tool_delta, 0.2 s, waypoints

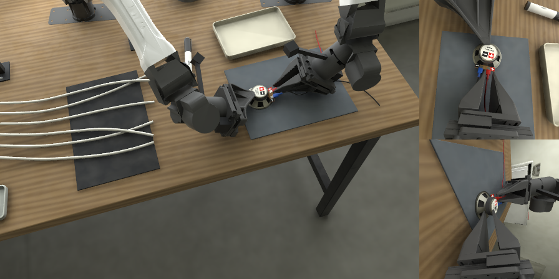R 58 713 530, 87 43 25, 42 -90 12, 15. L 129 714 555, -63 78 -7, -12 -1 99, 14. Camera 1522, -4 86 50, 100 4 0

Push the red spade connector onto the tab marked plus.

R500500500500500500499 L501500495500500500500
